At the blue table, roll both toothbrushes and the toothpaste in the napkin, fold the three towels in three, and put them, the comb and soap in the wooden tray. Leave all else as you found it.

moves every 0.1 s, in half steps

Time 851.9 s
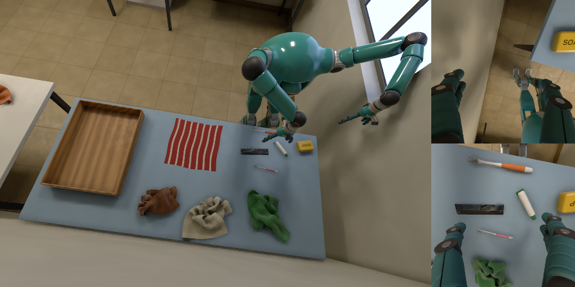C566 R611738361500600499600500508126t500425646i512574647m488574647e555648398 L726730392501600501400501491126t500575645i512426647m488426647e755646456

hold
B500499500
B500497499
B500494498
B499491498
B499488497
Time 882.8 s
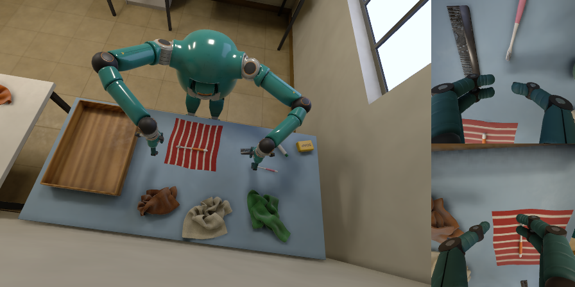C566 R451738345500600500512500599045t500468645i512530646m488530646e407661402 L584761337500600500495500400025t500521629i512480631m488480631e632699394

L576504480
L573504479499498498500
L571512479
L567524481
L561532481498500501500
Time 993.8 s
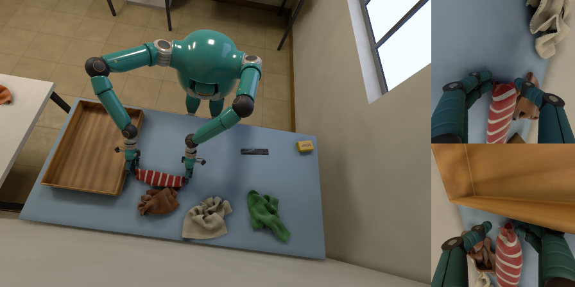C566 R415765320492578438510562578041t500470646i512529646m488528646e392675409 L491767311493578438490438422041t500530646i512472647m488472647e549673370

R512458509520500497500e505474507 L497458510520500497500
R512450511520500497500e508468506 L496450514520500497500
R514446510521500499500 L496444514520500497500
R514446510521500499500 L496446514520500497500
R513452508522500496500 L497454510520500497500
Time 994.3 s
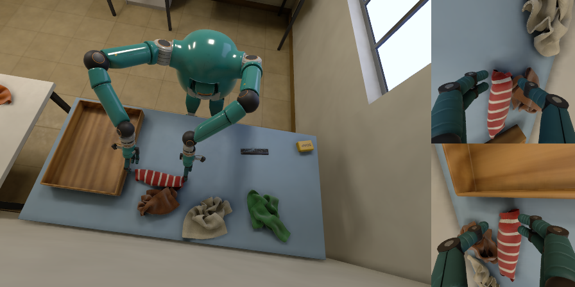C566 R419752323494589454511546588050t500466646i512533646m488533646e394668410 L491754315494589454489454412050t500534646i512467647m488467647e553665371

R511464507520500497500 L496462508518500498500
R505480502512500498500 L497480503512500498500
L498494501
R500500500
hold
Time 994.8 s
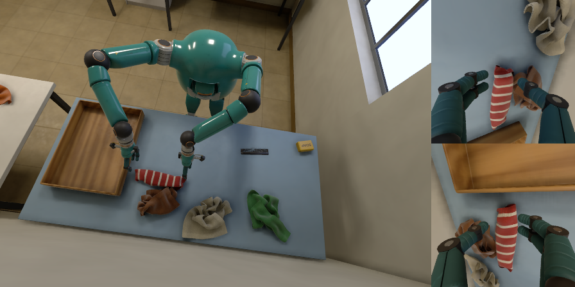C566 R420747324495593463512537592050t500466646i512533646m488533646e396666409 L490749316496593463488463408050t500534646i512467647m488467647e553665371

R500500500501498502500
R503502497500488506500
R507504491500478511500
R511504488500472511500
R511504488500472513500
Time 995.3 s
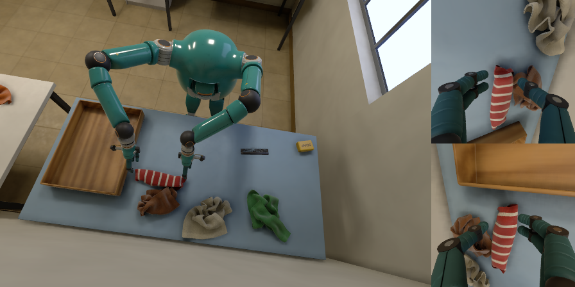C566 R422747322495593462496537593050t500466646i512533646m488533646e397667408 L490749316496593463488462408050t500534646i512467647m488467647e553665371

R511506488500472513500
R512506485500472513500e517500481
R513504483502472512500
R515504482500472513500
R516506484500472513500
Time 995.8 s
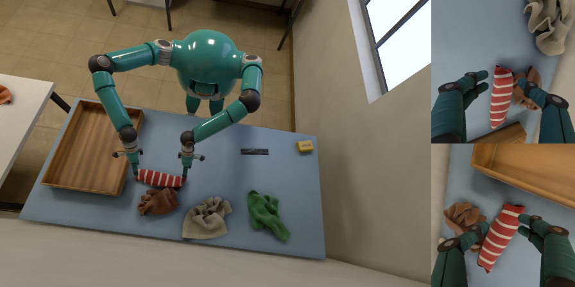C566 R425749318493592462467534588050t500466646i512533646m488533646e401667404 L490749316496593463488462408050t500534646i512467647m488467647e553665371

R514506485500472513500
R515506482500472511500
R515506482500472511500
R517506481500472513500
R517508481500472513500
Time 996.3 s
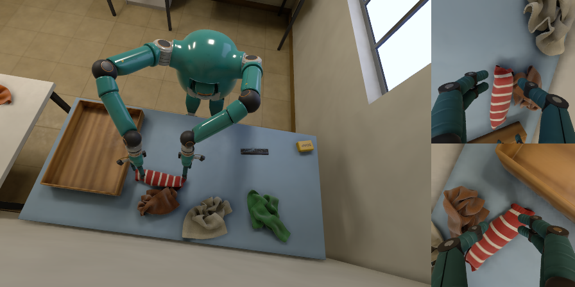C566 R430750313493591460441528575050t500466646i512533646m488533646e404669399 L490749316496593463488462408050t500534646i512467647m488467647e553665371

R515508482500472513500
R515506482500472513500
R515504482500472513500
R515506482500472513500
R513506483500472513500
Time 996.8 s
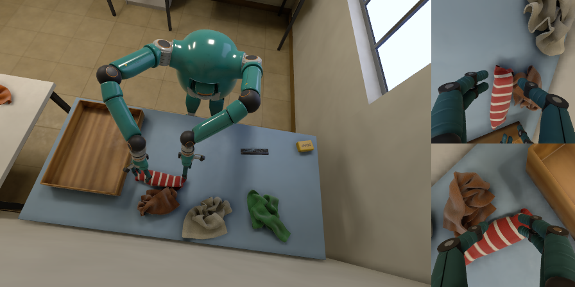C566 R434752308493591459420519556050t500466646i512533646m488533646e408672395 L490749316496593463488462408050t500534646i512467647m488467647e553665371

R516506484500472513500
R514506485500474511500e515504488
R514506485500472511500e515504488
R510504486500472513500
R511504488502472512500
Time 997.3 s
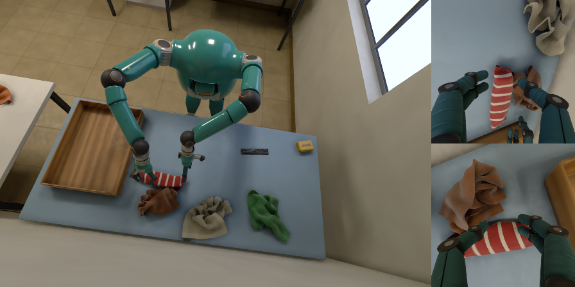C566 R437754304493590457406509533050t500466646i512533646m488533646e412674392 L490749316496593463488462408050t500534646i512467647m488467647e553665371

R511502488500472513500
R509504488500472513500
R507504491500472513500
R506504494500474511500
R503502497500484506500
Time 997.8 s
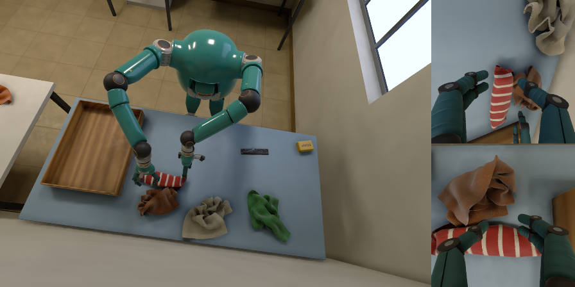C566 R440755301494590456400497507050t500466646i512533646m488533646e414676390 L490749316496593463488462408050t500534646i512467647m488467647e553665371

hold
hold
R504510492504496501500t500499500i500501500m500501500
R507522485508492504500
R510530481510490503500
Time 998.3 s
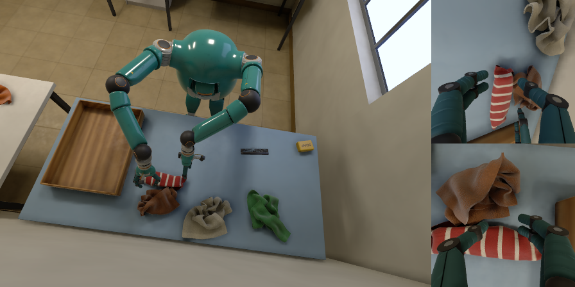C566 R441757300495591459400495501051t500465646i512533646m488534646e416679388 L490749316496593463488462408050t500534646i512467647m488467647e553665371

R512530479510490503500
R509530482510490503500
R505530485507492502500
R502528489504496501500
R501526491
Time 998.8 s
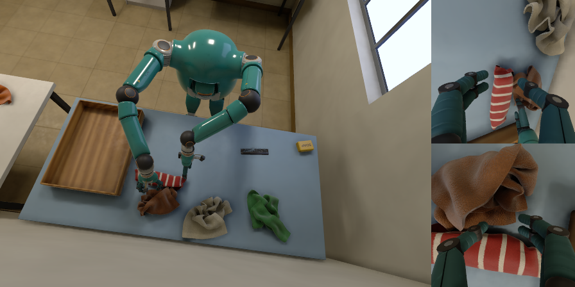C566 R443765295496594466400493493052t500465646i512534646m488534646e424688383 L490749316496593463488462408050t500534646i512467647m488467647e553665371

R500522494
R501522496
R498518494
R499516496
hold
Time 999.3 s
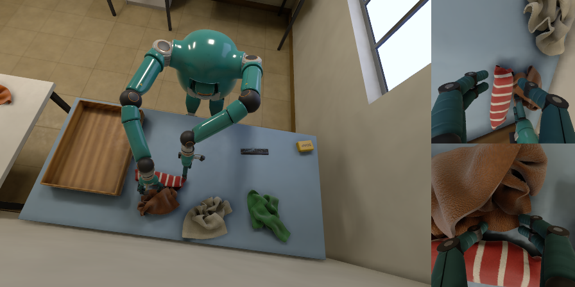C566 R442771294496594466400493493052t500465646i512534646m488534646e426693382 L490749316496593463488462408050t500534646i512467647m488467647e553665371

R500502500
R500502500
hold
Rt500501500i500499500m500499500
R500504500t500504499i500497500m500497500
R500506500t500511498i500492499m500492499
Rt500520495i500485497m500485497
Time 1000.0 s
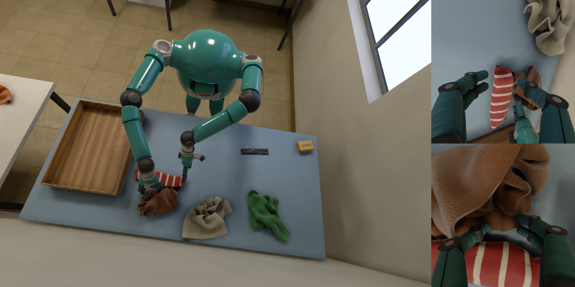C566 R443771294496594466400493493041t500472644i512529646m488529646e426693382 L490749316496593463488462408050t500534646i512467647m488467647e553665371

Rt500525492i500481495m500481495
Rt500518494i500484496m500484496
Rt500507499i500492499m500492499
Rt500499502i500498501m500498501
R503500501t500493504i500504502m500504502
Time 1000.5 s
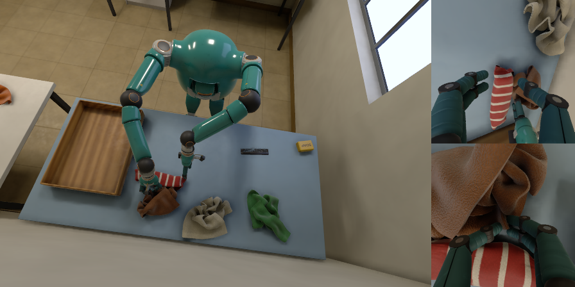C566 R443772294496594466400493493007t500490640i512514643m488513643e426693382 L490749316496593463488462408050t500534646i512467647m488467647e553665371

Rt500487505i500509503m500510503
Rt500484505i500512503m500512503
Rt500487503m500512503
Rt500489502m500509502
Rt500491502m500507502
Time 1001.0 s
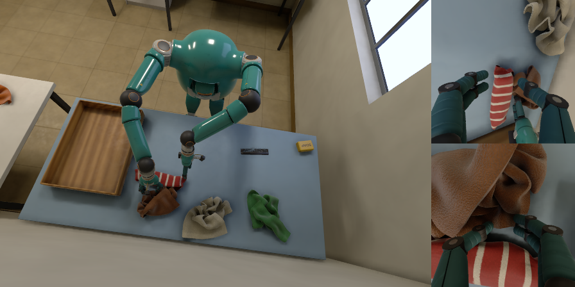C566 R443771294496594466400493493035t500474645i512525646m488526646e426693382 L490749316496593463488462408050t500534646i512467647m488467647e553665371

R500504500
Rt500498501i500499500m500501500
Rt500511497i500492498m500491497
Rt500521493i500485496m500483495
Rt500526490i500482494m500480494
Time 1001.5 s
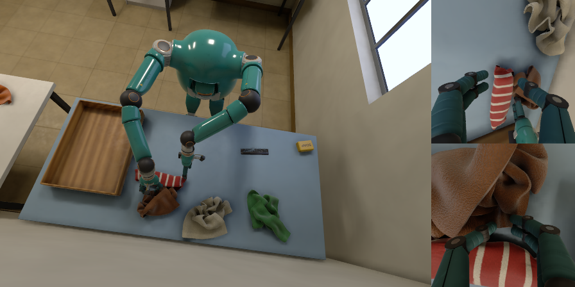C566 R443772294496594466400493493015t500485641i512516644m488517644e426693382 L490749316496593463488462408050t500534646i512467647m488467647e553665371

Rt500519492i500484495m500484495
Rt500508498i500491498m500491498
Rt500502501i500495500m500497501
R503500501t500497503i500500501m500504503
Rt500491505i500504503m500509505
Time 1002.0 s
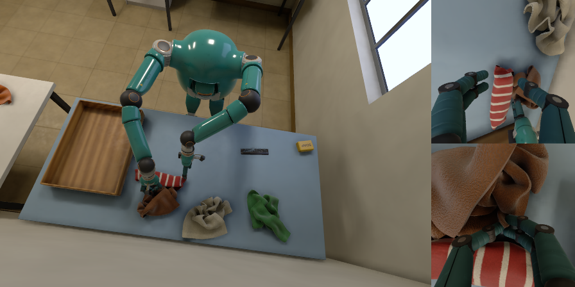C566 R443772294496594466400493493001t500492641i512511644m488508643e426693382 L490749316496593463488462408050t500534646i512467647m488467647e553665371

Rt500488505i500507503m500511504
Rt500491505i500505503m500508504
Rt500494503i500502501m500506503
Rt500498501i500499500m500503502
Rt500504499i500495499m500498500
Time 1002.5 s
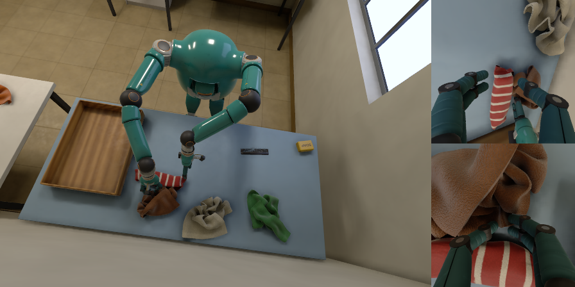C566 R443771294496594466400493493016t500483645i512516647m488515646e426693382 L490749316496593463488462408050t500534646i512467647m488467647e553665371

Rt500507498i500494498m500496499
Rt500511496i500491497m500492498
R503504501t500513494i500489496m500489496
Rt500518491i500485494m500484494
Rt500518490i500484493m500485494
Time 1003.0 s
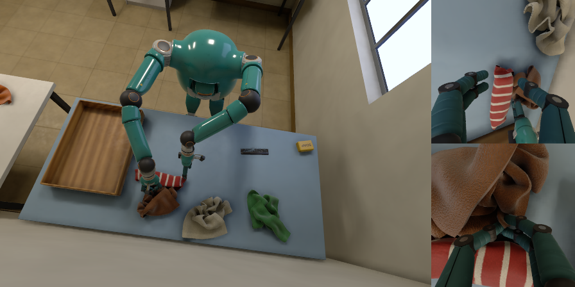C566 R443772294496594466400493493000t500494642i512509645m488502642e426693382 L490749316496593463488462408050t500534646i512467647m488467647e553665371

Rt500514493i500486495m500492497
Rt500507497i500490497m500499500
Rt500504499i500493499m500502502
Ri500493498
Rt500506498
Ri500492497m500499500
Rt500507497i500491497
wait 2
R500492500
R500478500
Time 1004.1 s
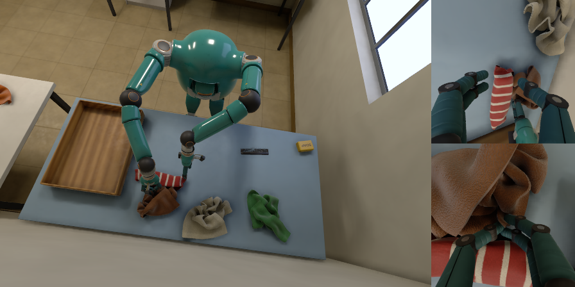C566 R443770294496594466400493493000t500494643i512509646m488502644e426692382 L490749316496593463488462408050t500534646i512467647m488467647e553665371

R500464500
R501458502
R501454502498500501500
R502450506494504500500m500498499
R503448509491506499500e481450517
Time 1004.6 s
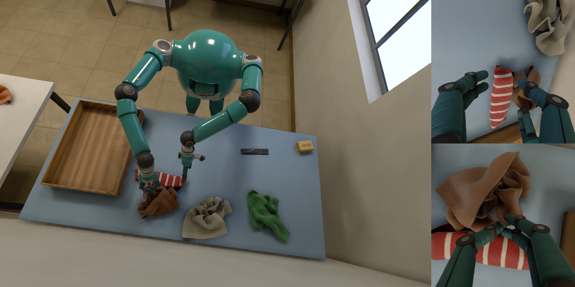C566 R444758295495593463400493495000t500494643i512509646m488502644e423685384 L490749316496593463488462408050t500534646i512467647m488467647e553665371

R502444512491506499500
R504450511491506499500
R503460509491506499500
R502476506
R501490502
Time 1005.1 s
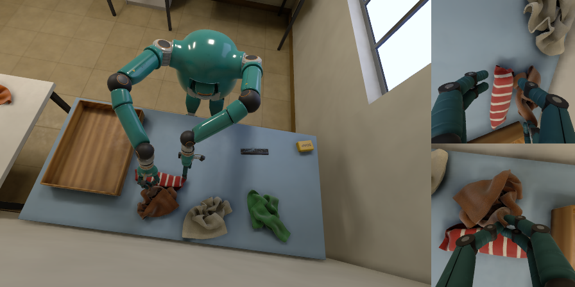C566 R444747298494590457400494500000t500494643i512509646m488502643e419674388 L490749316496593463488462408050t500534646i512467647m488467647e553665371

R500498500500500500500
hold
R500500500
hold
hold
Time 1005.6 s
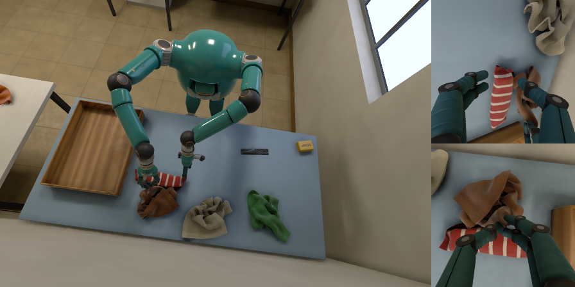C566 R444747297494590457400494500000t500494643i512509646m488502643e419674389 L490749316496593463488462408050t500534646i512467647m488467647e553665371

hold
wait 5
R500480500494500500500 L508492504505502509500
R502458499485502501500 L515484507508506516500
R503444501483502500500 L522480507509508518500
R501442502485502501500 L522480509509506518500
